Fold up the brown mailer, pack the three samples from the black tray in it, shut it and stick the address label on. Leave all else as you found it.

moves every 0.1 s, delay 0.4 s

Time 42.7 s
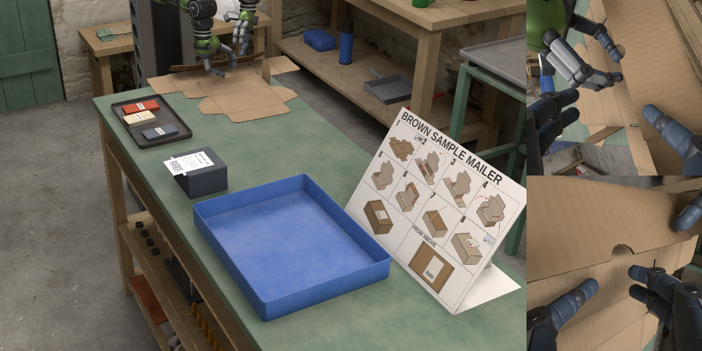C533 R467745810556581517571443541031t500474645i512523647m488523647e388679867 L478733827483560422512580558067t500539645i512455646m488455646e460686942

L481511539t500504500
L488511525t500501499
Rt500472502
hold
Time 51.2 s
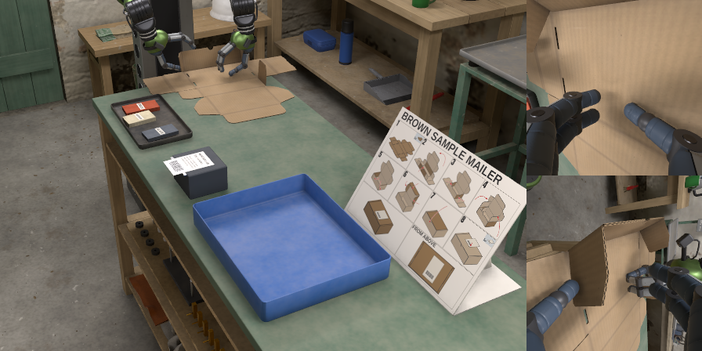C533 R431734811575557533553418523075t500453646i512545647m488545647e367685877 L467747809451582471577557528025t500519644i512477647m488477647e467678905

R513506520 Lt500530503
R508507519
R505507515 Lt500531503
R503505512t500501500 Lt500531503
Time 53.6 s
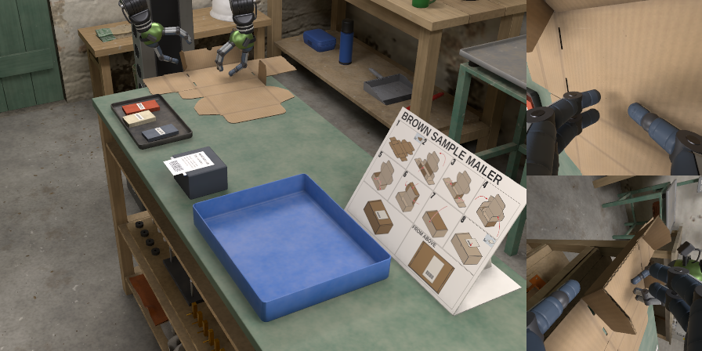C533 R426736830584555506554416505074t500454645i512545647m488545647e356685905 L467746809450582470577557528029t500524645i512477647m488477647e467678904

R509492484
R507495486
R505497490
R502501498
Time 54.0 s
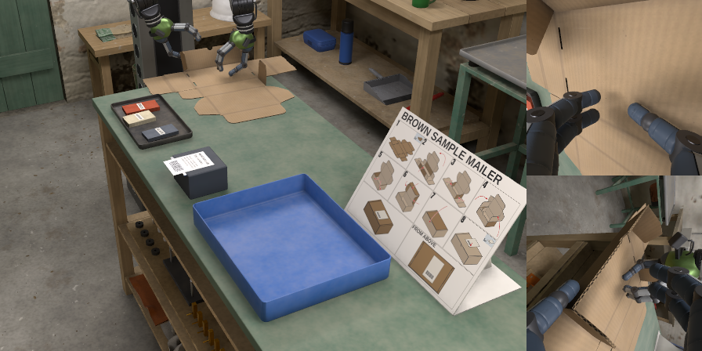C533 R434732828584555499555416500075t500453645i512545647m488545647e356686903 L467746809450582470577557528029t500523645i512477647m488477647e467678904

R496507512t500502500
R487512520499499500500
R471512512500496500500
R460507496500491500500t500499500
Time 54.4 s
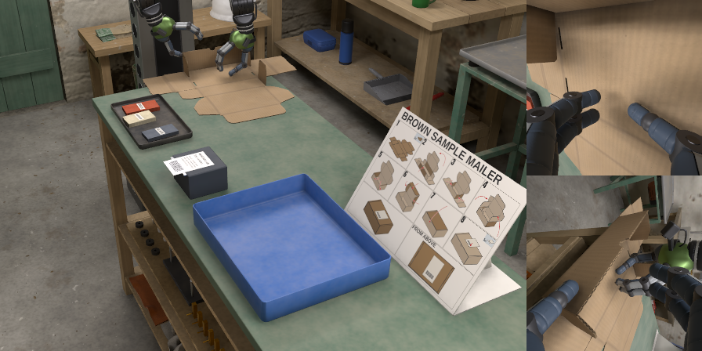C533 R436730823584554500554416499075t500452645i512545647m488545647e358686899 L467746809450582470577557528029t500523645i512477647m488477647e467678904

R460498481500486500500t500499500
R470492475500484500500
R484493481500488500500
hold
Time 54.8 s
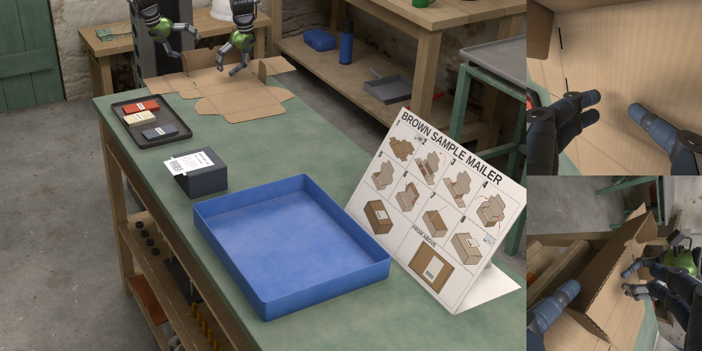C533 R432732828584554500554416501074t500454645i512545647m488545647e356686904 L467746809450582470577557528029t500523645i512477647m488477647e467678904

R499499497
R501499499500499501500
hold
hold
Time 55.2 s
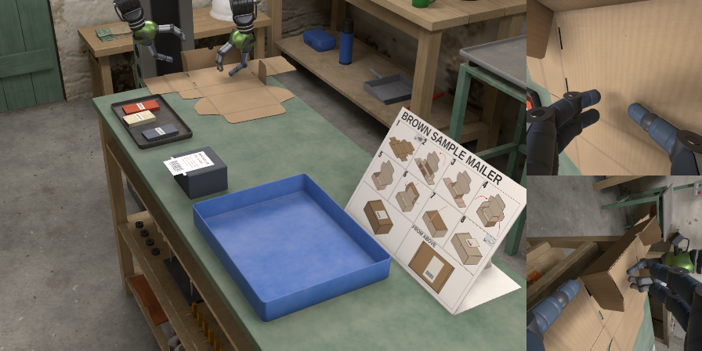C533 R421731822583554513553416509075t500453645i512545647m488545647e360686898 L467746809450582470577557528029t500523645i512477647m488477647e467678904

hold
R501501500
R502501500
R503502500
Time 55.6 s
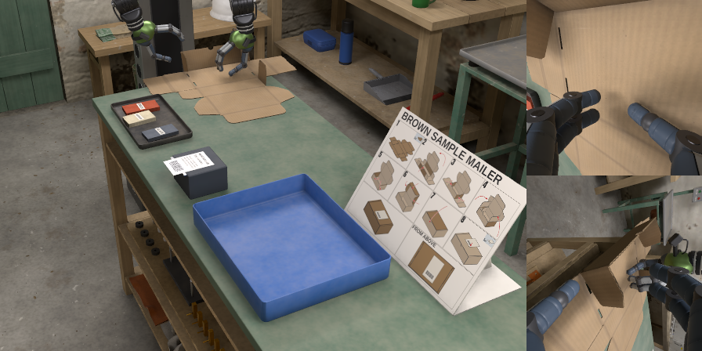C533 R420731821583554515553416510075t500453645i512545647m488545647e360686897 L467746809450582470577557528029t500523645i512477647m488477647e467678904

R504502499 Lt500533502
hold
hold
hold
R502501477499494502500t500503500i500498500m500498500
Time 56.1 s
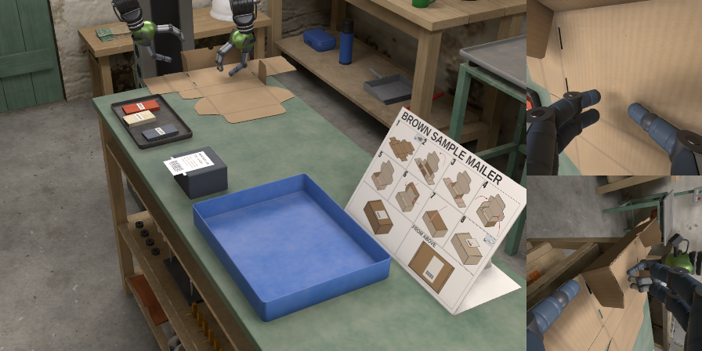C533 R420731821583554515553416510075t500453645i512545647m488545647e360686897 L467746809450582470577557528029t500523645i512477647m488477647e467678904

R503501454499489504500t500510500i500495500m500495500
R505502435499490505500t500505500
R508503429499495505500t500505500i500495500m500495500
R510504430499503505500t500504500i500495500m500495500
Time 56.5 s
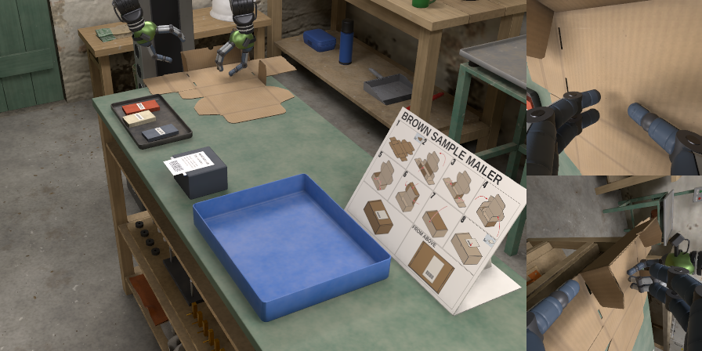C533 R420731821582554516553416510075t500453645i512545647m488545647e360686896 L467746809450582470577557528029t500523645i512477647m488477647e467678904

R513505432499508504500i500495500m500495500
R515509434499510503500i500498500m500498500
R516515437499510502500t500510498i500493499m500493499
R515518448499508502500t500503500i500498500m500498500
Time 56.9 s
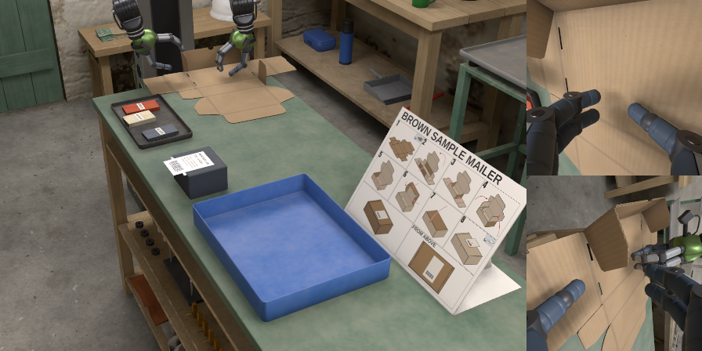C533 R422732801578558523556419517063t500460646i512540647m488540647e366685877 L467746809450582471577557528029t500523645i512477647m488477647e467678904

R513519461t500499500m500499500
R509514478
hold
hold
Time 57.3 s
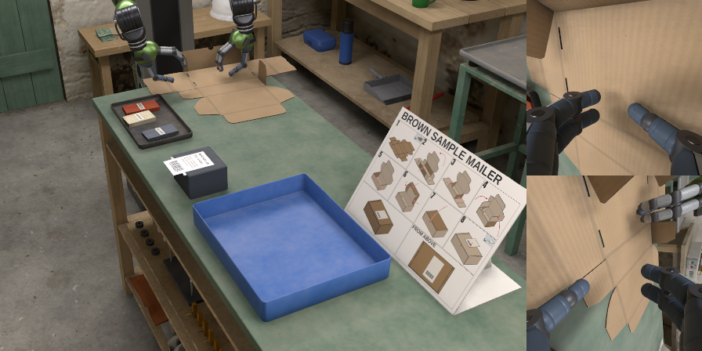C533 R427736779578561514559420511051t500467645i512535646m488535647e371679857 L467746809450582471577557528029t500523645i512477647m488477647e467678904

hold
R501500500
hold
R502504500 L499511502
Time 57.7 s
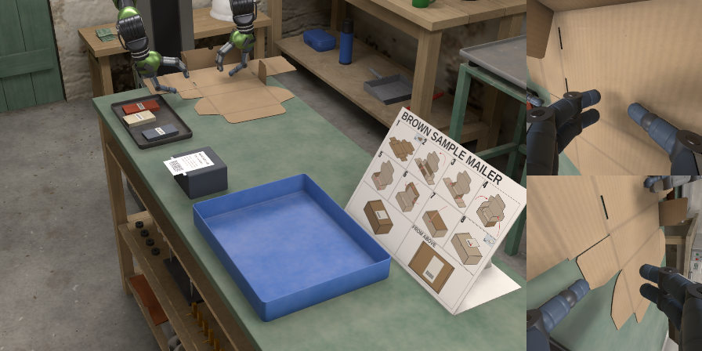C533 R429740771578561512560421510054t500464645i512535647m488535647e374673847 L467746809450582471577557528029t500523645i512477647m488477647e467678904

R503510501 L493511501
R504513502 L490511500
R504511501 Lt500531502
R505507501 L493513501500500501500
R507504502 Lt500527502
R510503504 Lt500525502
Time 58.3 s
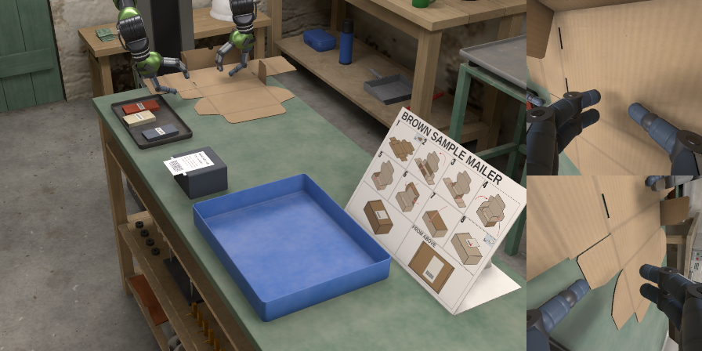C533 R430741771578561512561421510054t500464645i512535647m488535647e374673847 L466746809451582471577557528030t500524645i512477647m488477647e466678904

R513502505t500498501
R512501505t500497501 Lt500523503
R511501505 Lt500521503
R509500504 Lt500519503
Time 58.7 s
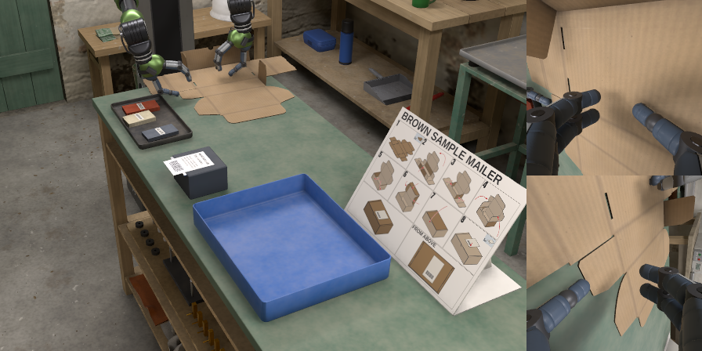C533 R431743772578562511561421510053t500465645i512535647m488535647e375673846 L465745809452583470578555529034t500529645i512477647m488477647e466678904

R508497504 Lt500518503
R508493504502500498500t500503501 Lt500517504
R509488505t500506501 Lt500516504
R509484505t500510500 Lt500516504
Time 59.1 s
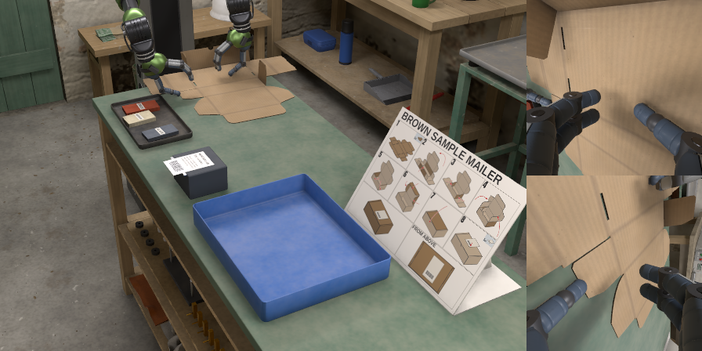C533 R433743772577563511562422511057t500461645i512535647m488535647e376673847 L465745808453583471579555529035t500530646i512477647m488477647e466678904

R511482507t500514500 Lt500516504
R513483508t500516499 Lt500516504
R515486508t500518499 Lt500515503
R512490507t500519498 Lt500514503
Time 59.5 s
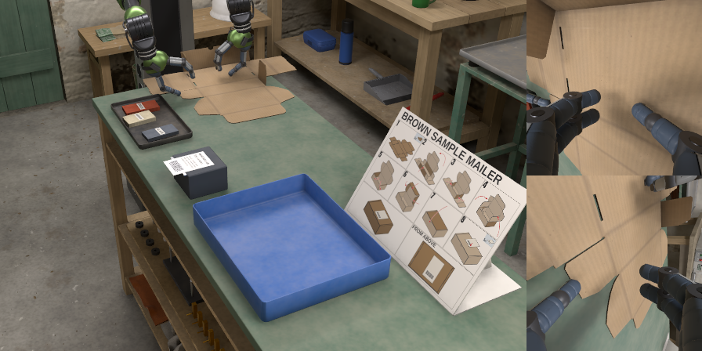C533 R434740772577563511562423511064t500454646i512535647m488535647e376674848 L466745809453583471579554529033t500527646i512477647m488477647e466678904

R504493503t500517499
R495501498t500511499 Lt500513503
R485510493t500504500
R483521491t500501500 Lt500514502
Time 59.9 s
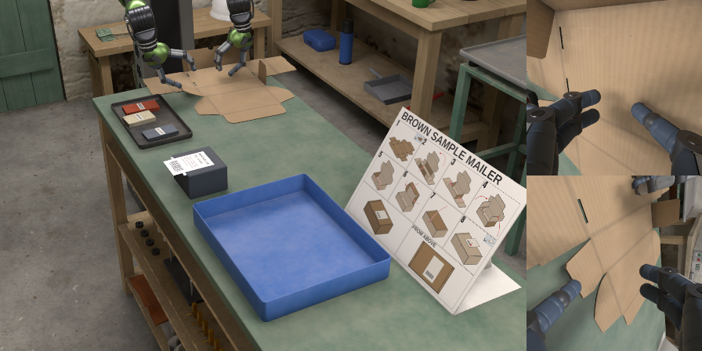C533 R435734773576564510563423511061t500457646i512535647m488535647e376675850 L466745809453583471579554529033t500527647i512477647m488477647e466678904

R484530493t500498500
R494529497t500495501
R507520503t500493501
R516510507t500493501
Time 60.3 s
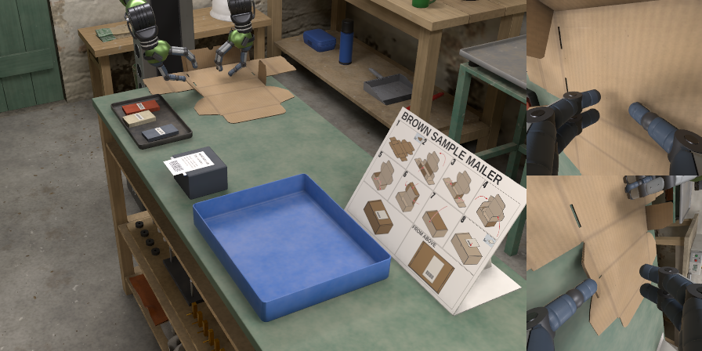C533 R436733774577562512561422510045t500473645i512535647m488535647e376675850 L466745809453583471578555529030t500524647i512477647m488477647e466678904

R520504509t500495501
R521497511 Lt500514503
R523488512t500506500
R529481515t500510500 Lt500513503
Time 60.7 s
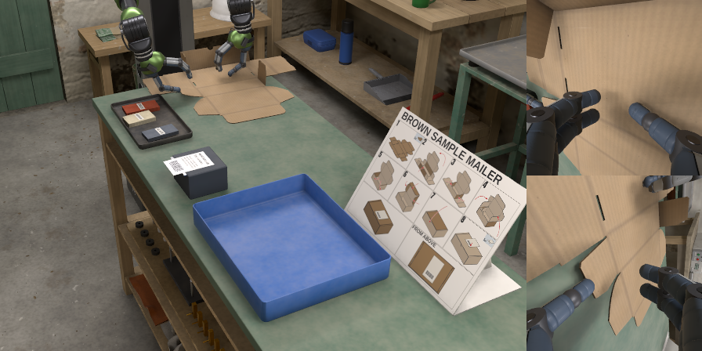C533 R432741772578562512561421510050t500468645i512535647m488535647e375673847 L466745809453583471578555529030t500525646i512477647m488477647e466678904

R536475519t500517500
R543477522t500523500
R543484520t500509500
R540495518t500500499
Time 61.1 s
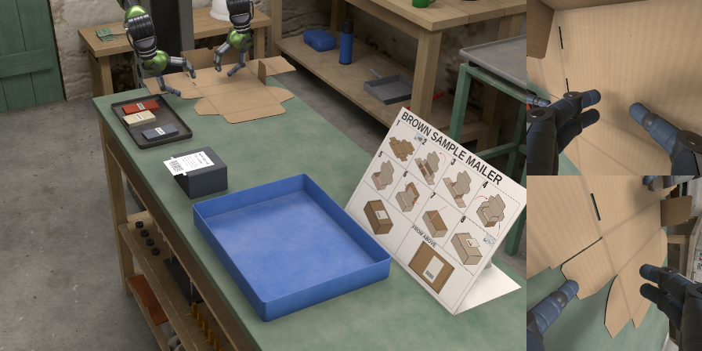C533 R435740772577563510563423511068t500450645i512535647m488535647e376674849 L465745808453583471579555529030t500525646i512477647m488477647e466678904

R537508516t500496500 Lt500517503
R532518514 Lt500518503
R525524511 Lt500518503
R517524508 Lt500519503
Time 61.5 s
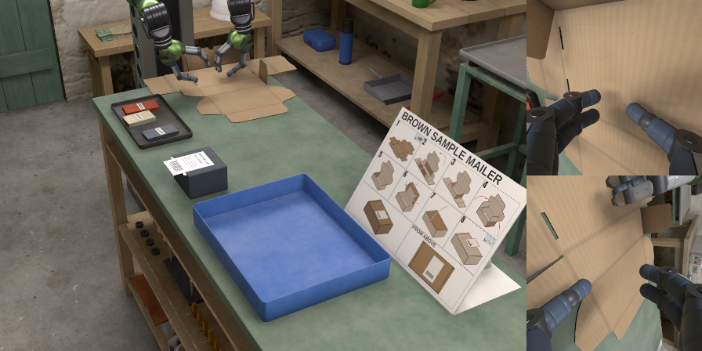C533 R448733779577562512562422510050t500468645i512535647m488535647e380675852 L466746808452582470578556528027t500521645i512477647m488477647e466678904

R510519504
R504509502
R499497499
R490484496 Lt500519504
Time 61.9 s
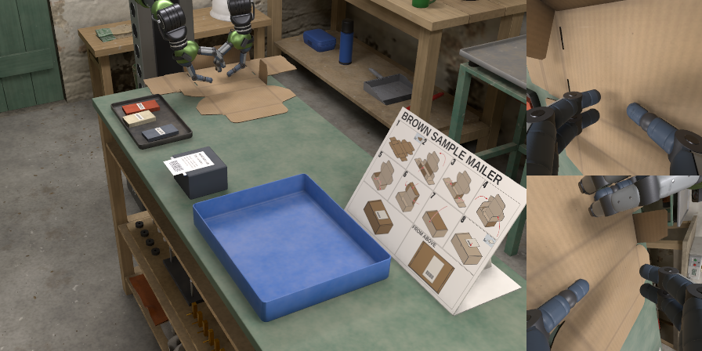C533 R460737784578562512561421509054t500464645i512535647m488535647e384674853 L465746808452582470578556528028t500522645i512477647m488477647e466678904

R479473491 Lt500520504
R464471485
R449476478
R449485479
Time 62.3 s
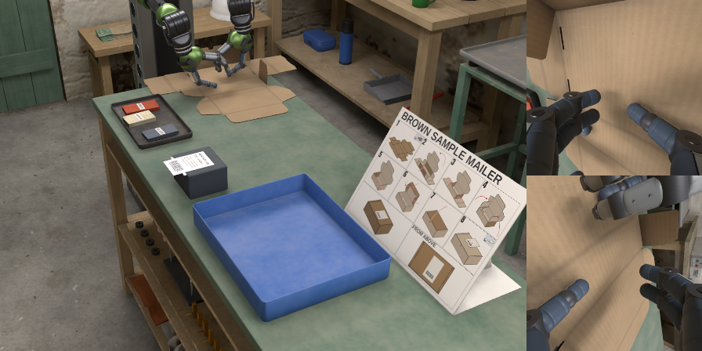C533 R462741785578561512561421509054t500464645i512535647m488535647e386673852 L465746808452582470578556528028t500523645i512477647m488477647e466678904

R465492485 Lt500521504
hold
Lt500521503
hold
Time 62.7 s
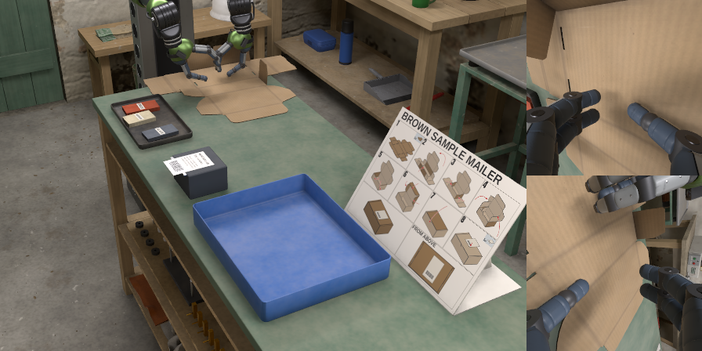C533 R452733781578562511561421510054t500464645i512535647m488535647e381675853 L465746808452582470578556528028t500523645i512477647m488477647e466678904

hold
hold
R499500499
R498499499
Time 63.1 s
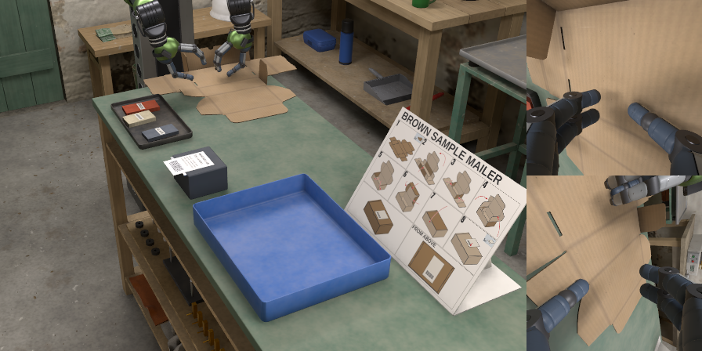C533 R443731777578561512561421509054t500464645i512535647m488535647e378675852 L465746808452582470578556528029t500523645i512477647m488477647e466678904

Lt500522503
hold
hold
R487503494
R474506488500499500500
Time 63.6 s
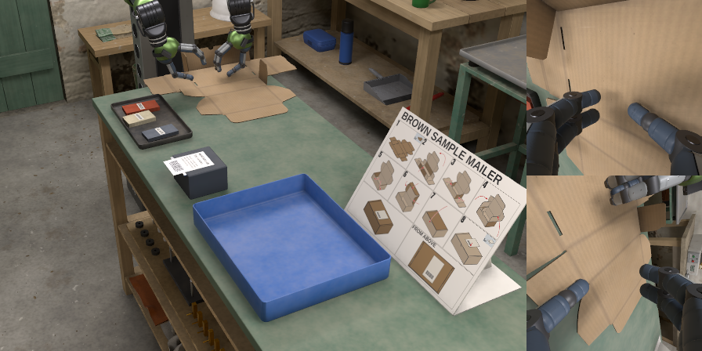C533 R443731777578562512561421509054t500464645i512535647m488535647e378675851 L465746808452582470578556528029t500523645i512477647m488477647e466678904

R466513484
R467519485500498500500
R476523490
R486522494
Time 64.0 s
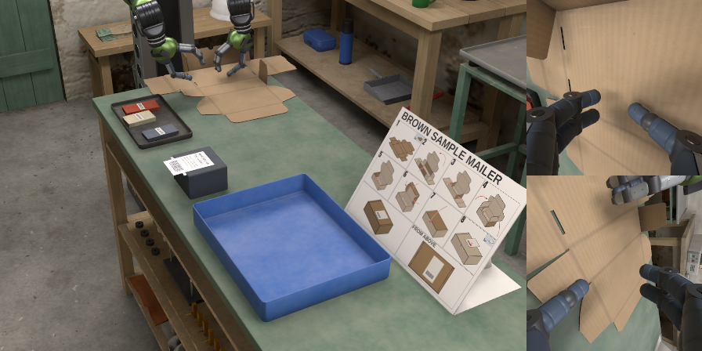C533 R441731776578562512561421509054t500464645i512535647m488535647e378675851 L465746808452582470578556528029t500524645i512477647m488477647e466678904

R495516497
hold
hold
Lt500522504
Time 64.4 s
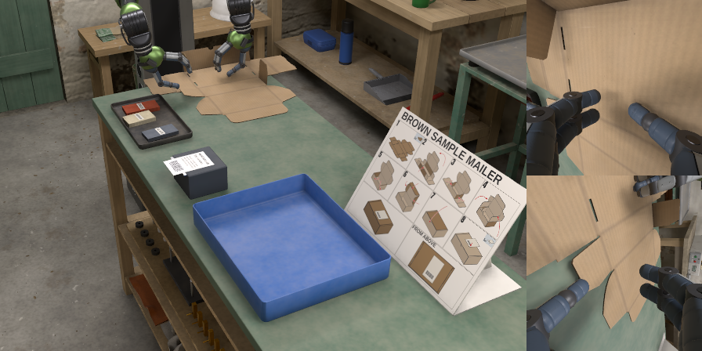C533 R431737771578561513560421511054t500464645i512535647m488535647e375674848 L465746808452582470578556528029t500524645i512477647m488477647e466678904

hold
hold
R501506501 L498512504500499502500t500523503
R502512501 L499512505500498502500
R503514501
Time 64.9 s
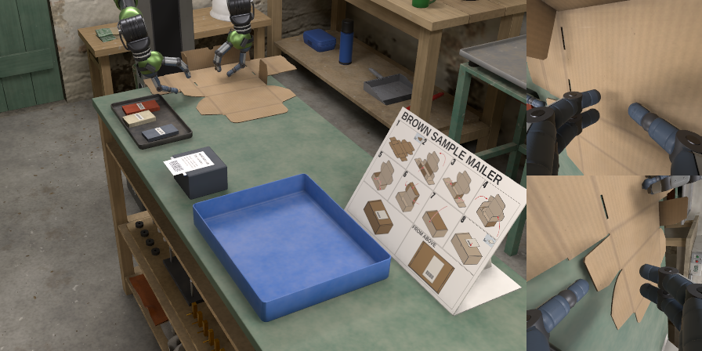C533 R430740771578561513561421511054t500464645i512535647m488535647e375673846 L465746808452582470578556528029t500524646i512477647m488477647e466678904

R504511501
R506507503
R509504504
R512503506t500496501
R514502506
